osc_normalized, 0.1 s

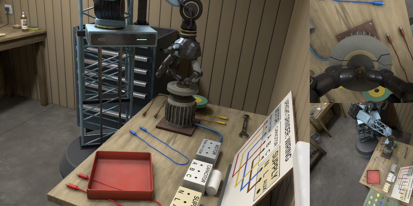R 631 206 191, 1 0 -100, -90 -44 0, 11, tips 0 -20 157, 30 112 167, 0 14 159, -30 111 167. Base. Camera 1642 -234 575, -87 28 -40, 28 96 7

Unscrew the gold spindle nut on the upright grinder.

[0.000, 0.000, 0.000, 0.000, 0.000, 0.000, 0.83, 0.000, 0.000, 0.000, 0.000, 0.000, 0.000, 0.000, 0.000, 0.000, 0.000, 0.000, 0.000, 0.000, 0.000, 0.000]
